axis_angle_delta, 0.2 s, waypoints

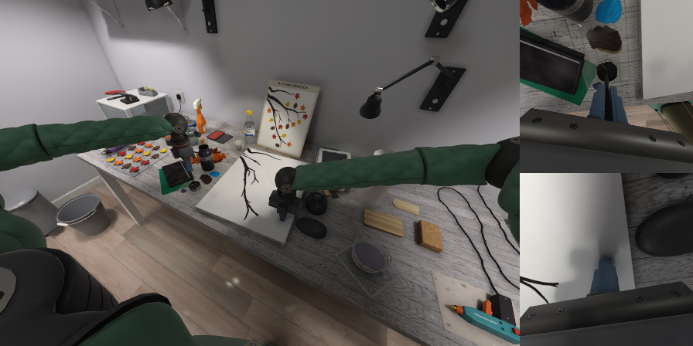R 576 102 789, 0 0 -100, -6 -100 0, 0. L 614 554 886, -1 0 -100, -47 -88 0, 7. Base. Head 21 41. Camera 140 36 1405, 70 27 -66, 35 -93 0

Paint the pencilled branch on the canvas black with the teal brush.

right position: 0.0 0.0 -0.3; rotation: -0.86 -0.49 -0.10 0.1; gripper: 0.0
left position: 0.7 -0.5 2.2; gripper: 0.0
base: 0.0 0.0 0.0
